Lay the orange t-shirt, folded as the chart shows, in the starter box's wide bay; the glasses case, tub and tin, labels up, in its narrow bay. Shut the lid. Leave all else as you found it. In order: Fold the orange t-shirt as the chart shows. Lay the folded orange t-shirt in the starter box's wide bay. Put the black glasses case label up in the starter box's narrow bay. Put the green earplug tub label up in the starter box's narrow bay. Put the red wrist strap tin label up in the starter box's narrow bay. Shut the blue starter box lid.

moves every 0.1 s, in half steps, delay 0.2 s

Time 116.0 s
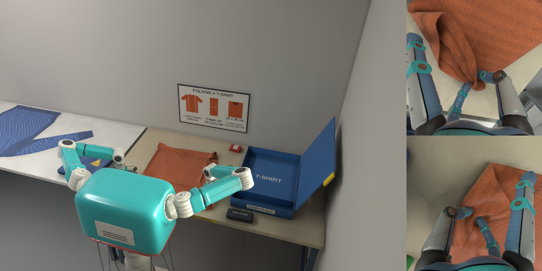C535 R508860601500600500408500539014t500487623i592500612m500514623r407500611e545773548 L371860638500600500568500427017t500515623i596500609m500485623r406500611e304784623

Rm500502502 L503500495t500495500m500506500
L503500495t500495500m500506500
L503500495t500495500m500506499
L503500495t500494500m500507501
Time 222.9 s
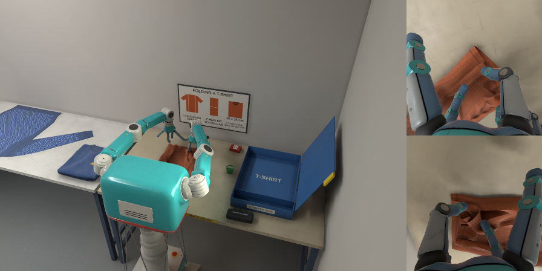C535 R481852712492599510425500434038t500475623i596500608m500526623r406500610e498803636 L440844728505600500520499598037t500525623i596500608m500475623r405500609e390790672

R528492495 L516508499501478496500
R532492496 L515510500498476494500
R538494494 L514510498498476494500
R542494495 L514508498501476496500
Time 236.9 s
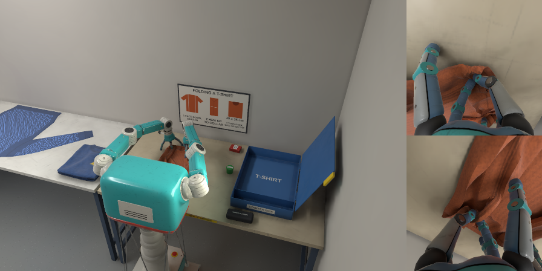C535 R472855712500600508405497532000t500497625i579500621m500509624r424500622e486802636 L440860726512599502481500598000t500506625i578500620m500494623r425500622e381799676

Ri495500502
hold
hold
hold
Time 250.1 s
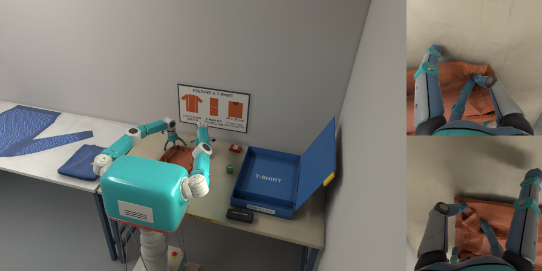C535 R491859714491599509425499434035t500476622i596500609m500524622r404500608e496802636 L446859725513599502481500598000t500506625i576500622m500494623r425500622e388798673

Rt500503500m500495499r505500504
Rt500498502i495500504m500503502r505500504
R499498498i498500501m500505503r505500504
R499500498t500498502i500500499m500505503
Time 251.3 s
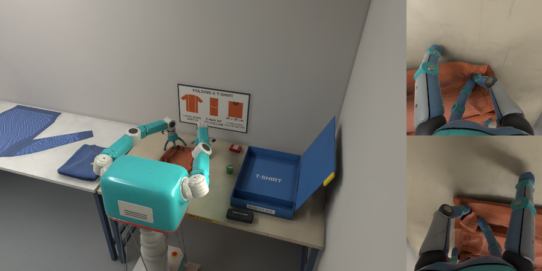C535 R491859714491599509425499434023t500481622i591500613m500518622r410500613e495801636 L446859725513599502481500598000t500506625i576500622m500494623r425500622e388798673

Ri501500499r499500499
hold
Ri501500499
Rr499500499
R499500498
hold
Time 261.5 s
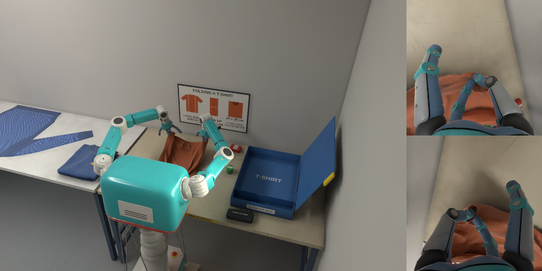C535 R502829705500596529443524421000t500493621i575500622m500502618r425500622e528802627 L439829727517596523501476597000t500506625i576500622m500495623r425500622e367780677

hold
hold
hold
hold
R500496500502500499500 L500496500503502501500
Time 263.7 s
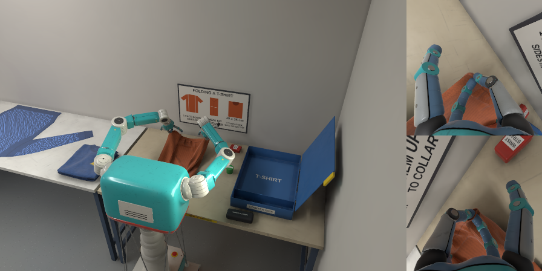C535 R507830715516586549463551422000t500493621i575500622m500502618r425500622e529803626 L441830737517586549517449584000t500507625i576500622m500497621r425500622e367781677

hold
hold
hold
hold
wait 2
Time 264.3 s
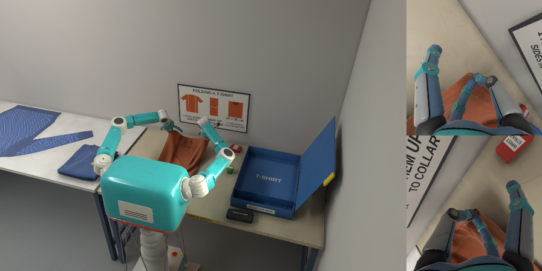C535 R507830715516585549464552423000t500493621i575500622m500502618r425500622e529803626 L440830737517585549517448584000t500507625i576500622m500497621r425500622e367781677

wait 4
R499492496502500499500 L499492496503500501500
R495488491505498496500 L495488491506502500500
R491482484507498496500 L491480484508504499500
R488476481509498495500 L487476479510504499500
R486470477512496492500 L486472477514504498500
R487472473512496492500 L488472475514504498500
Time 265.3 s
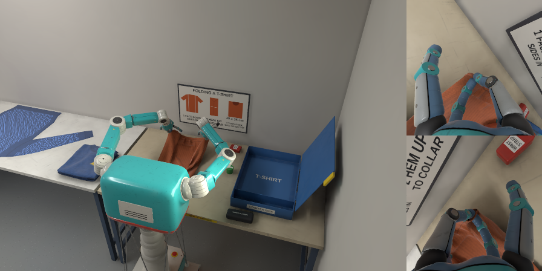C535 R506827713518583553466556424000t500492621i575500622m500502618r425500622e532803624 L439827735518583553519444581000t500507625i576500622m500497621r425500622e363778677

R489472472511496494500 L489470472512504498500
R489472472509496495500 L490474470511504501500
R489474472508496493500 L490474470511502501500
R490476470508496493500 L488474470510502499500
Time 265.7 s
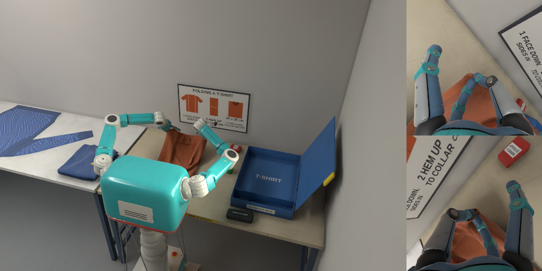C535 R503821708520577561471564429000t500492621i575500622m500502618r425500622e536803622 L437821730521577561520436574000t500507625i576500622m500497621r425500622e356775676

R490476470509498495500e512506490 L488482470508502499500
R491478471509498495500 L492474473510502499500
R491484478505498496500 L493486477507502502500
R496490487503498497500 L494490487504502501500
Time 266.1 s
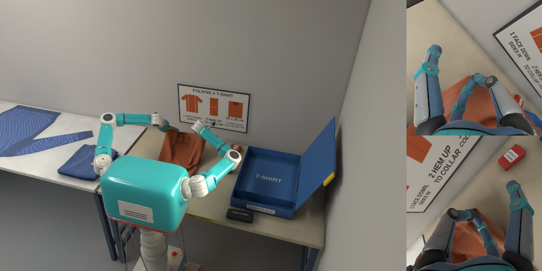C535 R502817703522572565475569432000t500492621i575500622m500502618r425500622e538803620 L435817725522572566521431569000t500507625i575500622m500497621r425500622e353772676

R498494494 L498494494
hold
hold
R499496498
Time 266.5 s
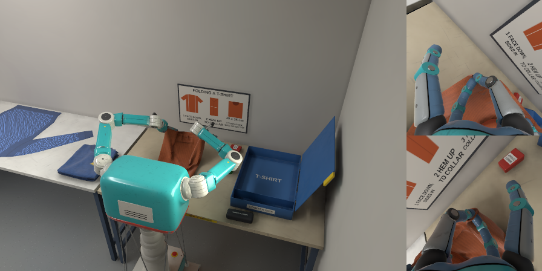C535 R500815700522570568478572434000t500493621i575500622m500502618r425500622e540803619 L434815722523570568522428566000t500507625i575500622m500497621r425500622e351771675

hold
L501496496e500522506
Le495548512
L499498498e498560513
Le502562512
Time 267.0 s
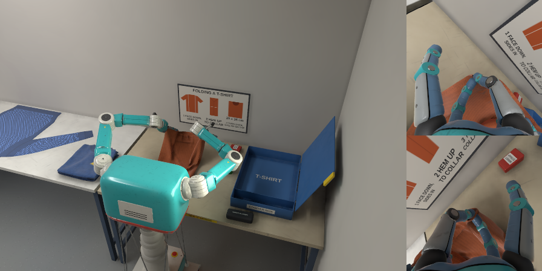C535 R501815699522570568478572434000t500493621i575500622m500502618r425500622e540803619 L434815721523570568522428566000t500507625i575500622m500497621r425500622e350776676

Le505564509
L501496497e511564507
Le512562505
Le513562502
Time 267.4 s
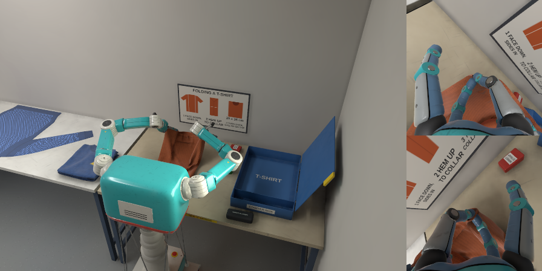C535 R500815700522570568478572434000t500493621i575500622m500502618r425500622e540803619 L434815721523570568522429566000t500507625i575500622m500497621r425500622e352790678

Le516566499
Le512546498
hold
hold
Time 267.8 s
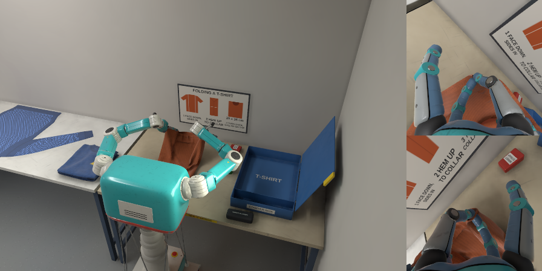C535 R501815700522570568478572434000t500493621i575500622m500502618r425500622e540803619 L434815721523570568522429567000t500507625i575500622m500497621r425500622e354800679

hold
hold
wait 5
L499496498 B494500500
B485500500
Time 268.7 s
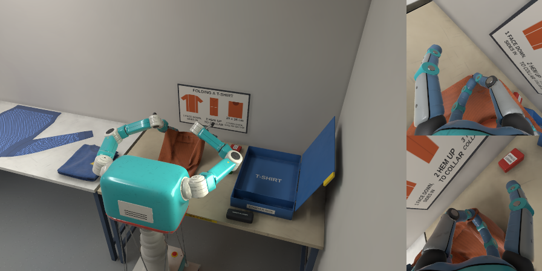C535 R501815700522570568478572434000t500493621i575500622m500502618r425500622e540803619 L434815721522570568522428566000t500507625i575500622m500497621r425500622e355802678

B477500500
B468500501
B460500501
B452500501
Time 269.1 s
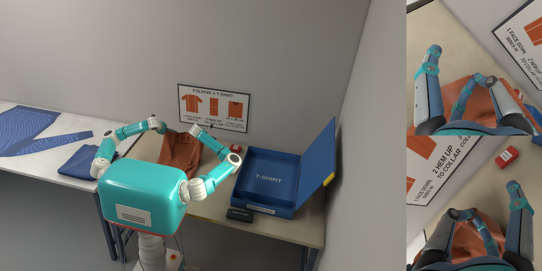C535 R497815690522570568478571434000t500493621i575500622m500502618r425500622e537803609 L431815712522570568522429566000t500507625i575500622m500497621r425500622e352802669

B446500501
B441500502
B436500502
B433500502
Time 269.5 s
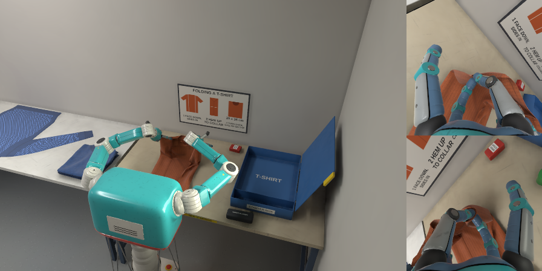C535 R490815668522570568478572434000t500493621i575500622m500502618r425500622e529803587 L424815690522570568522429566000t500507625i575500622m500497621r425500622e345802647

B432500502
B431500502
B432500502
B435500502
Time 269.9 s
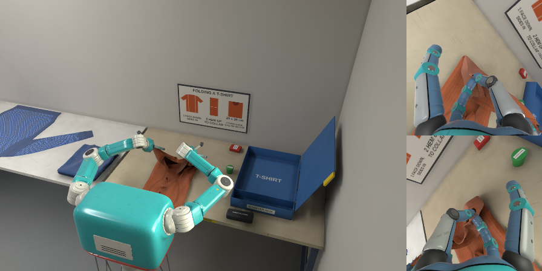C535 R481815640522570568478572434000t500493621i575500622m500502618r425500622e520803559 L414815661522570568522428567000t500507625i575500622m500497621r425500622e335802618

B439500502
B443500502
B449500501
B457500501
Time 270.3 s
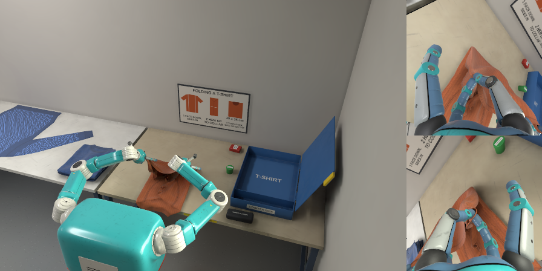C535 R472815614522570568478572434000t500493621i575500622m500502618r425500622e512803533 L406815635522570568521428567000t500507625i575500622m500497621r425500622e327802592

B464500501
B472500501
B482500501
B491500501
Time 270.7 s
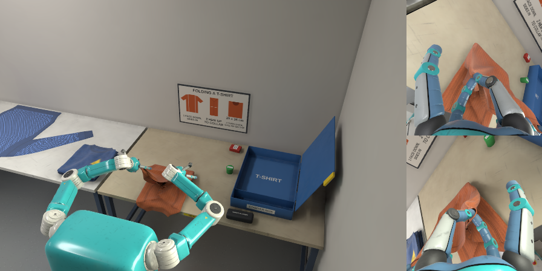C535 R468815600522570568479572434000t500492621i575500622m500502618r425500622e508803521 L401815621522570568521428567000t500507625i575500622m500497621r425500622e323802579

hold
hold
hold
hold
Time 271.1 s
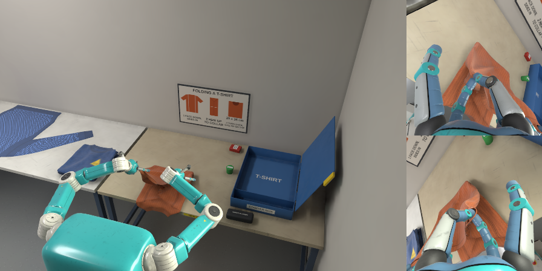C535 R466815597522570568479572433000t500493621i575500622m500502618r425500622e506803516 L399815618522570568521429567000t500507625i575500622m500497621r425500622e321802574

hold
B500500500
hold
hold
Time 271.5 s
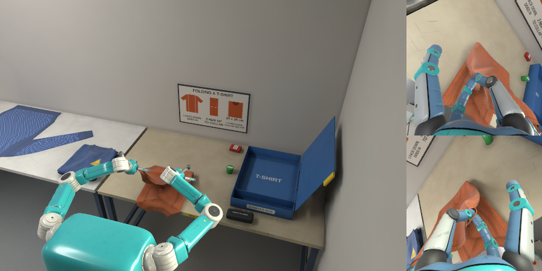C535 R466815597522570568479572433000t500493621i575500622m500502618r425500622e506803516 L399815618522570568521429567000t500507625i575500622m500497621r425500622e321802574

hold
hold
hold
R498500494502500499500 L498500494502500499500
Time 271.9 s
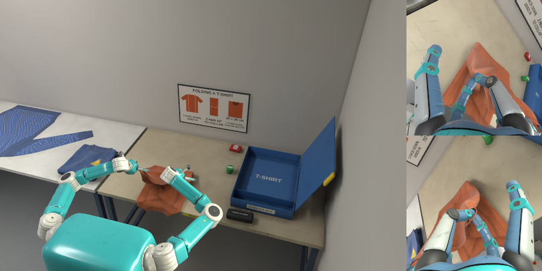C535 R466815597522570568479572433000t500493621i575500622m500502618r425500622e506803516 L399815618522570568521429567000t500507625i575500622m500497621r425500622e321802574

R498506488504500499500 L499506490504500499500
R499514482506500498500 L497514484506500498500
R499518475508500498500 L496520478508500498500
R498524471510500497500 L494526473510502497500
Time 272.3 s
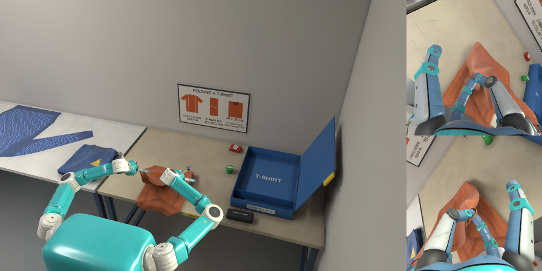C535 R466816595522568570479573435000t500492621i575500622m500502618r425500622e507804516 L399816616522568569521427565000t500507625i575500622m500497621r425500622e320803573

R498530467511500497500 L493532471513502494500
R498536465513502496500 L495536468513500494500
R498536465513502496500 L495536468513500496500
R496536468513500494500 L493536471513502496500
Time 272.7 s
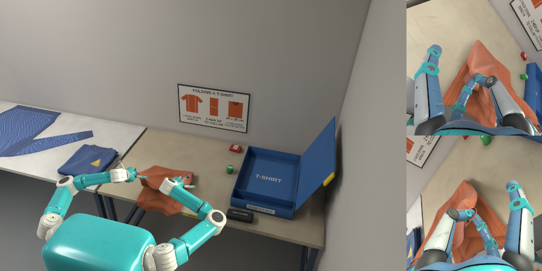C535 R466824588524561575481579442000t500493621i575500622m500502618r425500622e511811510 L398824610525561575518421558000t500507625i575500622m500497621r425500622e316810572

R495536468513500494500 L492538473513502496500
R493538469513500496500 L492540473513500496500
R494538473511500497500 L494538473513500496500e485500498
R494534475511500497500 L494534475511500497500e489442512
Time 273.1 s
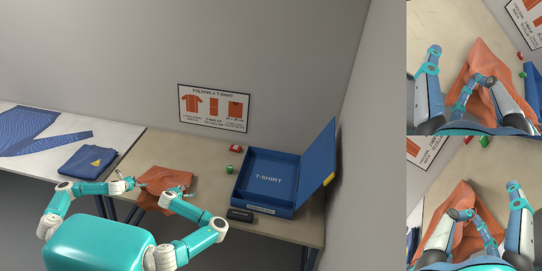C535 R465832582527552581484585450000t500493621i575500622m500502618r425500622e514818505 L397833604527552581516414549000t500507625i575500622m500497621r425500622e312817570

R494530479510500497500 L494530479510500497500e502394520
R494528481510500497500 L494530479508500498500e525370520
R494530481510500497500 L491530484506498498500e552364511
R494528481510500497500 L489530485506498498500e581364498
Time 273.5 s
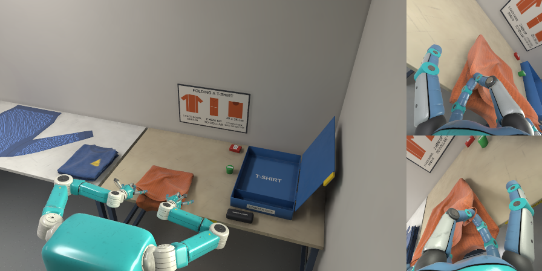C535 R464839578528546584486589456000t500492621i575500622m500502618r425500622e514822503 L396839600529545585515411542000t500507625i575500622m500497621r425500622e311805572

R494530481510500497500 L487532485508498498500e609376486
R494538479510500497500 L485534486510498497500e631402471
R494536481511500497500 L486532488510496497500e626442466
R495532483510500497500 L486530490510496497500e593482476
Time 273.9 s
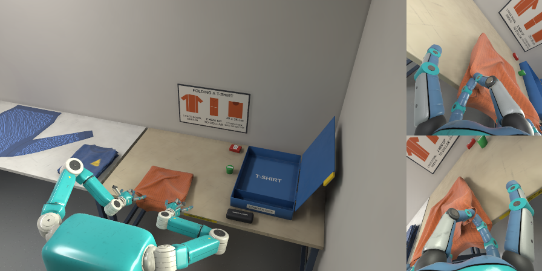C535 R463847573529538588488593464000t500492621i575500622m500502618r425500622e514830498 L395848596531538587512407536000t500507625i575500622m500497621r425500622e336772570

R496524487508500498500 L491522490508498498500e566504482
R495516491 L495516491504500499500e539508490
R498510492502500499500 L498508492502500499500e518508497
Le508504498
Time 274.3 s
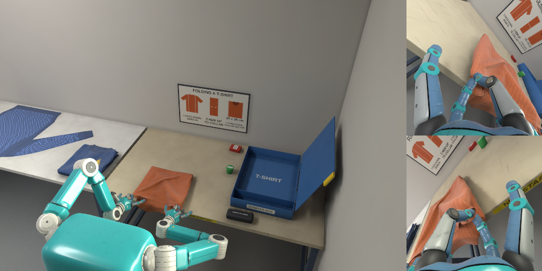C535 R462854571530533590489595469000t500492621i575500622m500502618r425500622e513835495 L393853594530532590510405531000t500507625i575500622m500497621r425500622e352770566

L498500499
hold
R500496500
hold
